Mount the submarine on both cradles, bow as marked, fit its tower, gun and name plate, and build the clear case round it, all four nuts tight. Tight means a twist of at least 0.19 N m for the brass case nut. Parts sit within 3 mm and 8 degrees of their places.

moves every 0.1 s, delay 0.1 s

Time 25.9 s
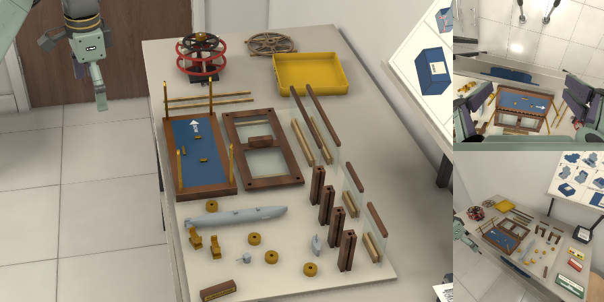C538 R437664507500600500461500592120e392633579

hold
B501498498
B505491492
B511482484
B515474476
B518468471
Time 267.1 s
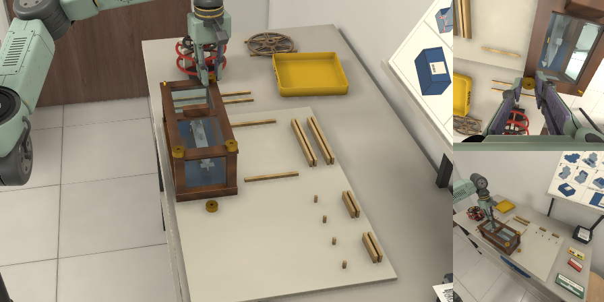C538 R494682555500600500406500466024e406643551

R500500500500501500500
hold
hold
R500500499500523500500
R500500499500547500500e500496499
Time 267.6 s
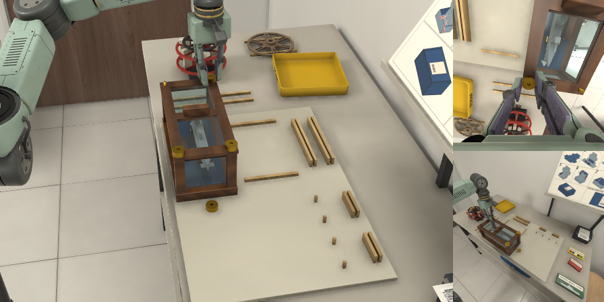C538 R494682555500600500402500480024e406644551

R500500500500555500500
R500500500500552500500e501503501
R500500500500533500500
hold
hold
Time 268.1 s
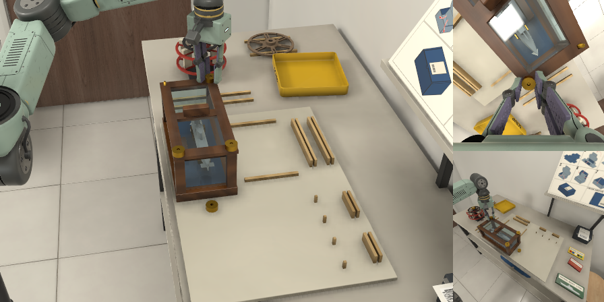C538 R494682555500600500412501548024e406644551

hold
R500500500500501500510
hold
hold
hold
hold
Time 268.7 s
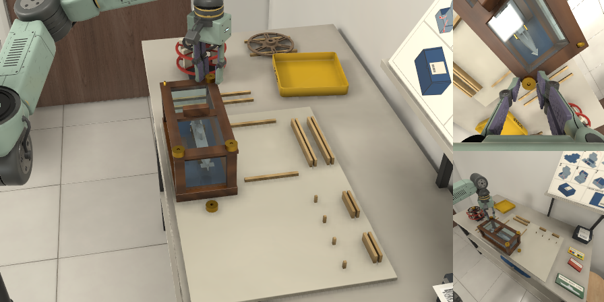C538 R494682555500600500413500549034e406644551

hold
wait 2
R500490500500499500500
R500480498500496500500
R500480489500485501500
R500486480499472501504
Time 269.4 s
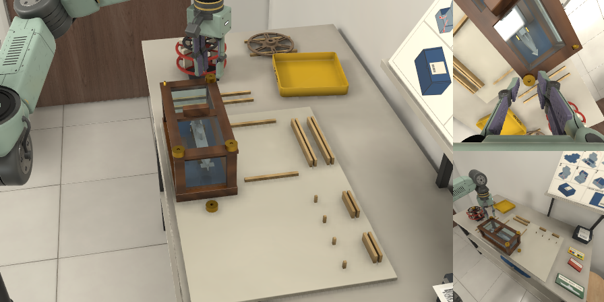C538 R494676553500600500408500540034e407640550

R501493474498464500500
R501497471498459500500
R501499470498458500500
R501500470497459500500
R501500471497459499500
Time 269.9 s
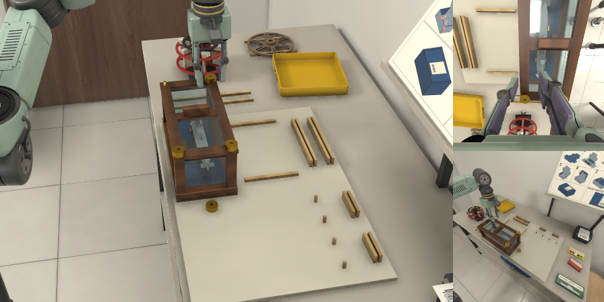C538 R494674538501600497406500466038e406633547

R501499472498458499500e497495498
R500499471498457499500e500505502
R501500471498459499500e501505502
R501500471499459498500e503503501
R501499471499458498500e505503501
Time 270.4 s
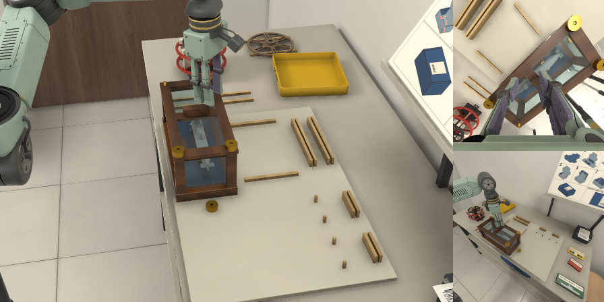C538 R495674521507600497458501409038e405632547

R501499471499458498500e507500499
R501499471499458498500e510500499
R501499471499459498500e513498498
R501500471500458498500e515495496
R501500471500457498500e520496495
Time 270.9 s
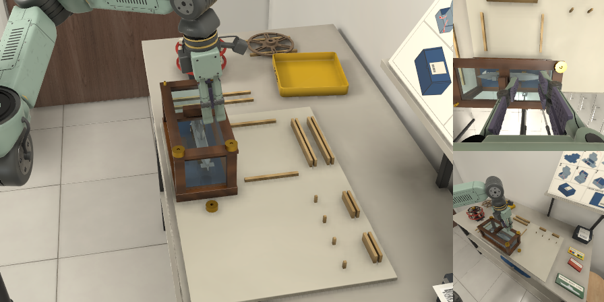C538 R495674505511599504535500406038e411631546

R500499471500457499500e522494493
R500499472501459499500e524492491
R500500470501457499500e528493489
R501500471501458499500e528491487
R501501471502459499500e531494486
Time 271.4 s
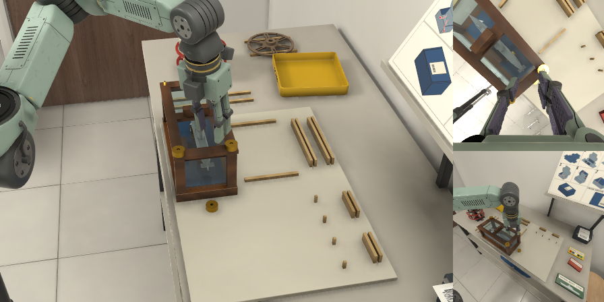C538 R495673489506599514592500460038e425627540

R500507475502463500500e526495487
R500517479501469500500e524503491
R500535485500478500500e521517500
R500552490500485500500e517523504
R500556494500492500500e512522505
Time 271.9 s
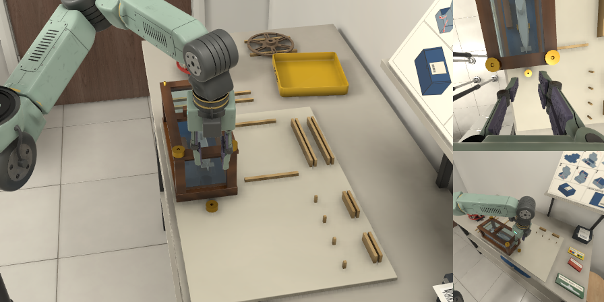C538 R495688479498598517599500510038e438631537

R500552497500496499500e509521505
R500537499
R499522500
R500511500
hold
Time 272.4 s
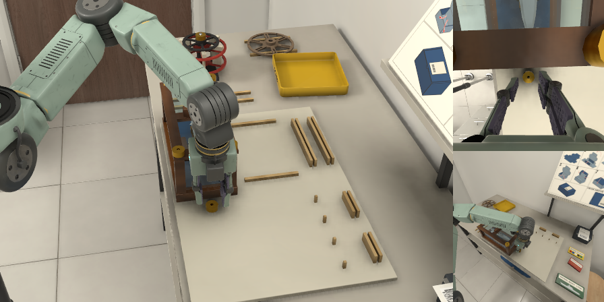C538 R495706478498598517599500514038e441639539

hold
hold
hold
R499505501
R499510503
R499512503
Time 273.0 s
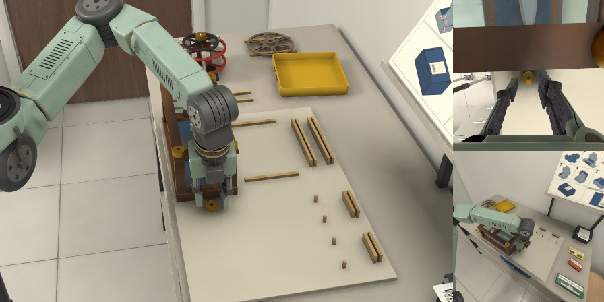C538 R495708479498598517599500514038e441640539

R499510502
R500506501
hold
hold
R500500500500500501462
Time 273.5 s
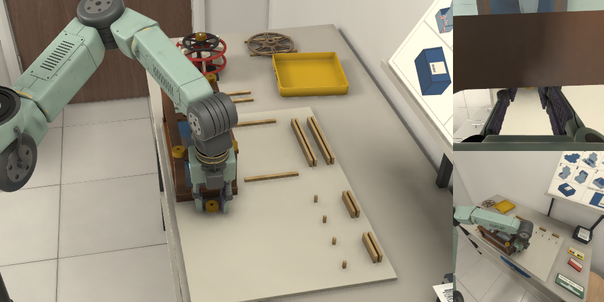C538 R495711479498598517599500514038e441641540

hold
hold
hold
hold
hold
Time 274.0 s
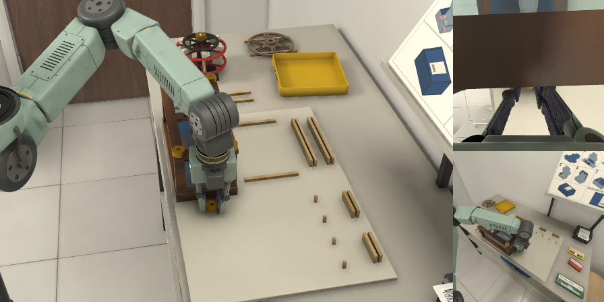C538 R495711479497598517599500514024e441641539

hold
hold
hold
hold
R500489499
